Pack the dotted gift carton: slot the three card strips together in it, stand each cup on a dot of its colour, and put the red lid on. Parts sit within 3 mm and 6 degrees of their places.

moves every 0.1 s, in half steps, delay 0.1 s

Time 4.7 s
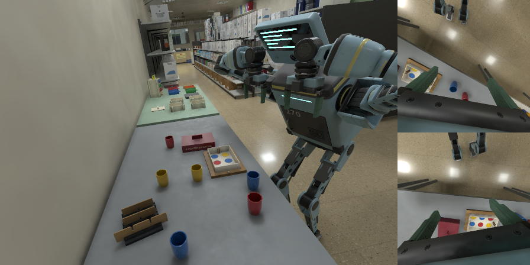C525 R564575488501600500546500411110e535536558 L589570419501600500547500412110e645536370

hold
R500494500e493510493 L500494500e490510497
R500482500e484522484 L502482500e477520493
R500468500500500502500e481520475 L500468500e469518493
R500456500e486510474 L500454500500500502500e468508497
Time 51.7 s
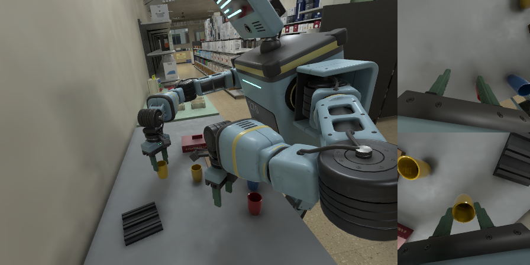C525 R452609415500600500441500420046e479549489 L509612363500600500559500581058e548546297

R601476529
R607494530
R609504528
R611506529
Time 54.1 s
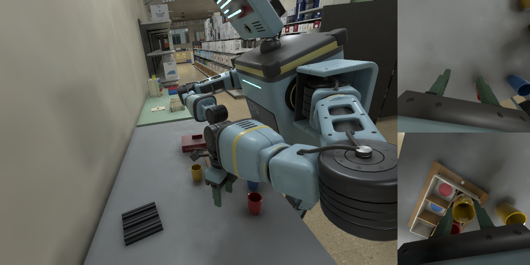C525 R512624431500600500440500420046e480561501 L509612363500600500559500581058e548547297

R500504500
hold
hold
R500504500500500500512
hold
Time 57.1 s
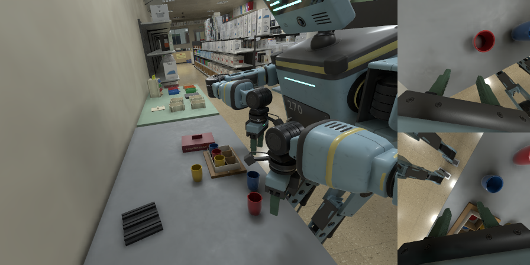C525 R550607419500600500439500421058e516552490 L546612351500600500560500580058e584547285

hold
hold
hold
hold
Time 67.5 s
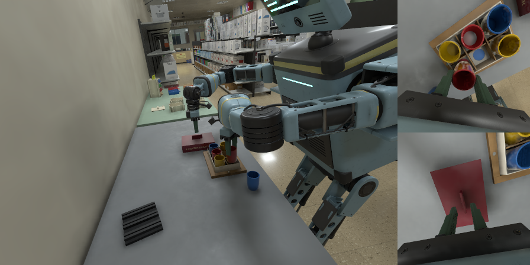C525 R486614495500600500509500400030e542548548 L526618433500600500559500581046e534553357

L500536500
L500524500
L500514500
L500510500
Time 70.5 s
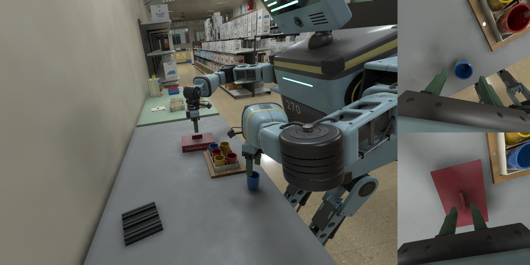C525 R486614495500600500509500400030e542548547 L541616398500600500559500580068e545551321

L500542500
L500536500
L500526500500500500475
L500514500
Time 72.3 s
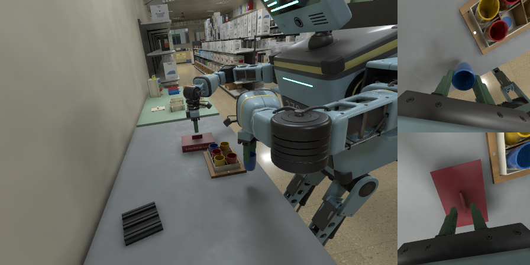C525 R486614495500600500509500400030e542548548 L538605408500600500559500580045e538545334

L465504598
L465502598e479498598
L465502598
L466502592
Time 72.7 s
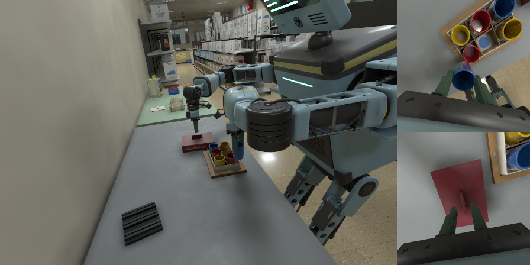C525 R486614495500600500509500400030e541548548 L530605429500600500559500580045e534545355

L471504585
L478502564
L486502540
L491500519
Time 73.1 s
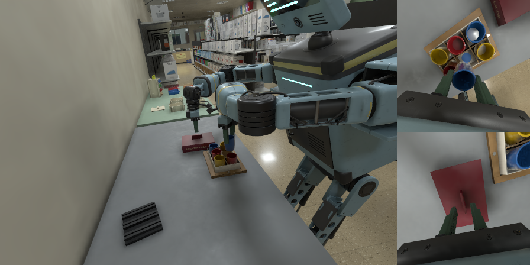C525 R486614495500600500509500400030e541548548 L525606445500600500559500580045e534546370

hold
hold
hold
R500506502 L498514500
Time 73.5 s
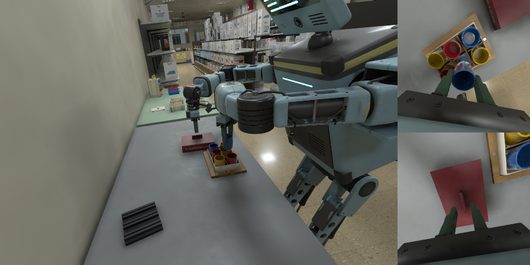C525 R486614495500600500509500400030e542548548 L524606447500600500559500580045e534546370

R500514502 L498530500
R502520502500502500500 L498546500
R500520500 L500554500
R500524500 L502554500
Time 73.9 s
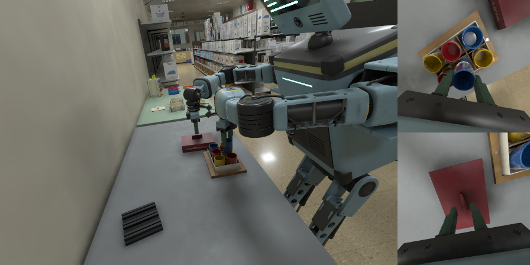C525 R486618495500600500508500400030e542550547 L524615447500600500559500580045e534551371

R500526500 L500548500
R500524500 L498536500
R500520500 L500524500
R500516500 L500514500
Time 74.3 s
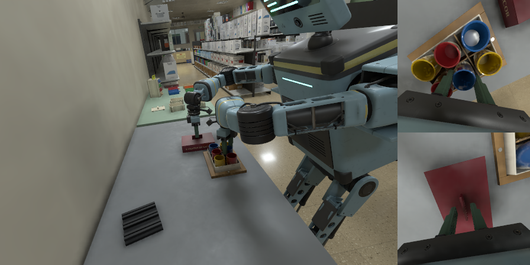C525 R486623495500600500508500400030e541551547 L524623447500600500559500580045e535555371

R500514500500500500470 L500510500500500500513
R500510500
hold
R500502500
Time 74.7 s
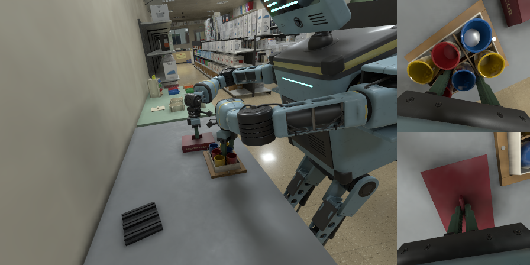C525 R486625495500600500508500400005e541552547 L524624447500600500559500580058e535556372

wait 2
R500498500 L500498498
R500482500 L500484498
R500460500 L500466498
R502432498e505470507 L502450488
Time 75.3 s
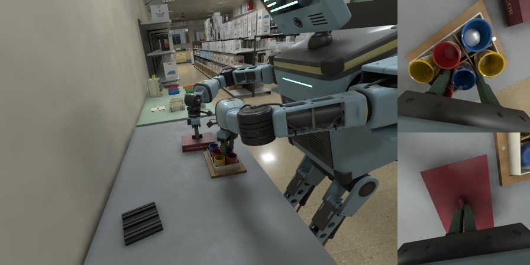C525 R486622495500600500508500400005e541551547 L524622447500600500559500580058e535554371

R503416496e503464507 L502444472
R508426487500508500500 L502460448
R518450476500514500500 L501484423
R519470468500522500500 L501494409
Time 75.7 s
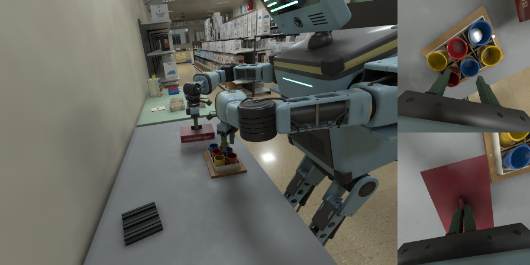C525 R487607494500600500504500400005e542545548 L524613438500600500559500580058e534549360

R521486465500528498500 L502500403
R522496461500534498500 L503502401
R524500461500538500500 L503500399
R526502459500538500500 L505500400e528488407
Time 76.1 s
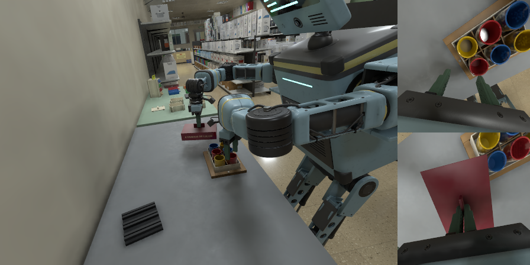C525 R492604486500600500481500402005e540545546 L525613417500600501559500580058e537548339

R527502457500536500500 L505500402
R527502457500536500500 L504500408
R526502459500538500500 L502502415
R526500459498540500500 L501500436
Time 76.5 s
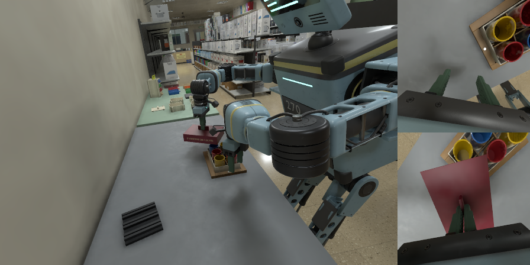C525 R498605476500600500455500411005e537546543 L526613397500600501559499580058e545547320

R526500459498538500500 L500500460
R526502459500538500500 L499500482
R524502459500538500500e479496475
R524502459500538500500 L500500500
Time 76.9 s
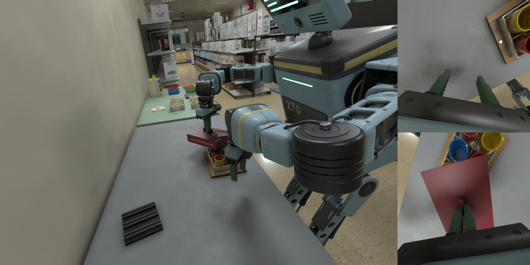C525 R503605467500600500431500427005e533546538 L526613389500600501559499580058e548547316

R526500459500538498500
R527500457500538500500
R527500457498538500500
R527500457498538500500
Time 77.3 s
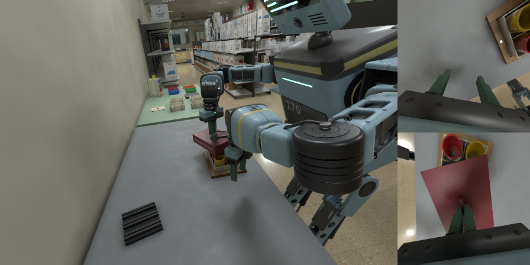C525 R509605458500600500414500450005e528546532 L526613389500600500559500580058e548547316

R524500459500538500500
R524502461500536500500
R524502463500532500500
R518500472500526500500
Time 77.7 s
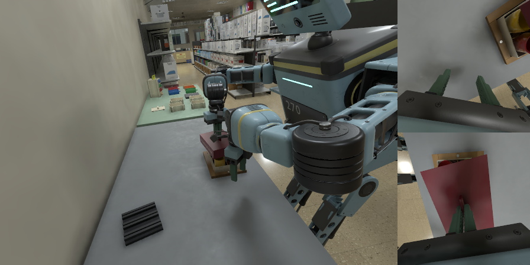C525 R514605450500600500403500475005e525548525 L526613389500600500559500580058e548547316

R511500483500518500500
R503500492
hold
hold
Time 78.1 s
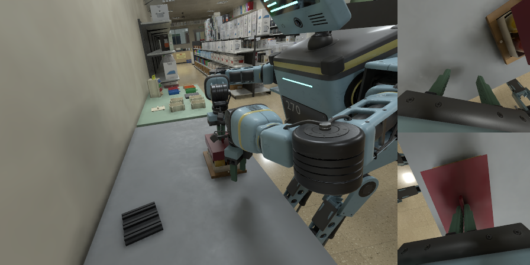C525 R516605446500600500401500486005e523548523 L526613389500600500559500580058e548547316

R500500500
hold
R500508500500500498500
R500516500
R500526500
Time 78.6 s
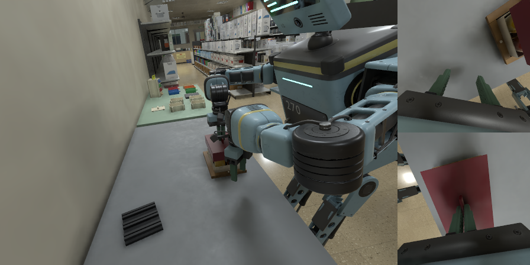C525 R516607446501600500401501486005e523549523 L526613389500600500559500580058e548547316

R500532500
R500530500
R500524500
R500518500
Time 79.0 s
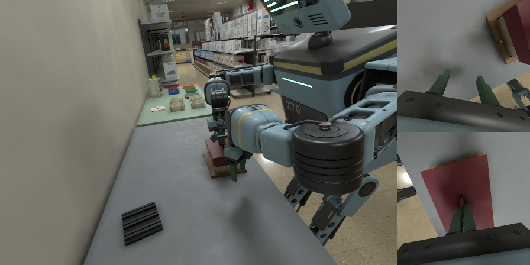C525 R516613446501600500401501485005e524552523 L526613389500600500559500580058e548547316

R500516500
R500514500e499498496
R500514500e499500496
R498512500
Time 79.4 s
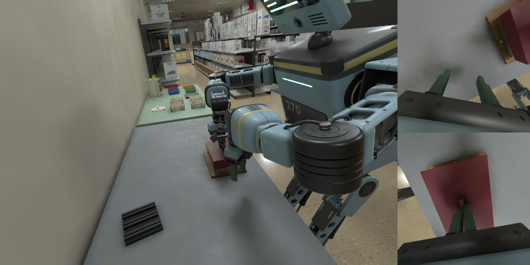C525 R516616446501600500401501485005e524553523 L526613389500600500559500580058e548547316

R500512500
R500508500
hold
hold
R500506500500500500519 L500500500
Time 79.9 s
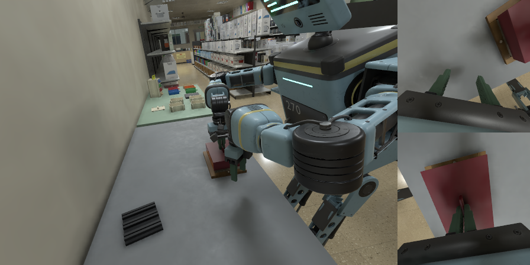C525 R516617446500600500401500485005e524553522 L526613389500600500559500580058e548547316

hold
hold
hold
R502490500
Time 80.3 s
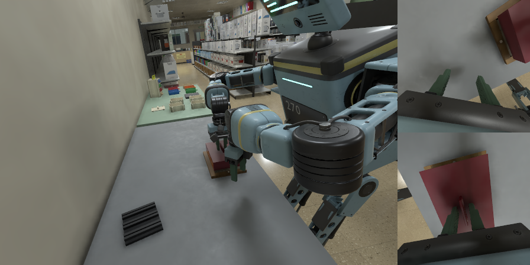C525 R516618446500600500401500485024e524554522 L526613389500600500559500580058e548547316

R502474500
R500448500
R500424500
R500410500500500500536
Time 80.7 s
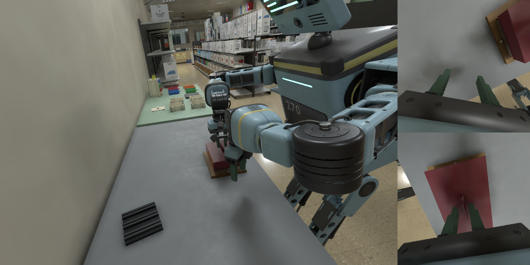C525 R516610446500600500401500486024e523549523 L526612389500600500559500580058e548547316

R500410500
R500424502
R500446500e500466500
R500470500500500500500
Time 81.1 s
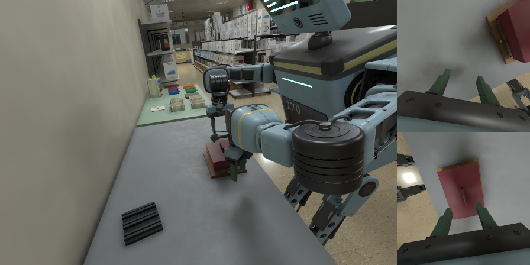C525 R516592446500600500401500486060e523541523 L526612389500600500559500580058e548547316

R500486500
hold
hold
hold
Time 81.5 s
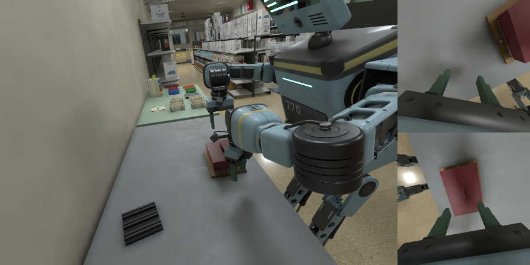C525 R516590446500600500401500486060e523539523 L526613389500600500559500580058e548547316

hold
hold
hold
hold
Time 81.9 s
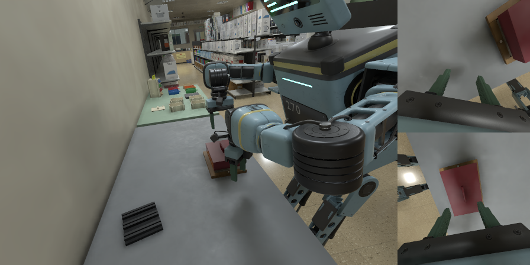C525 R516590446500600500401500486060e523539523 L526613389500600500559500580058e548547316

hold
hold
hold
hold
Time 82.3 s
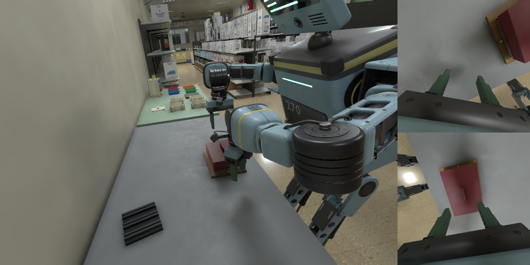C525 R516590446500600500401500486060e523539523 L526612389500600500559500580058e548547316

done
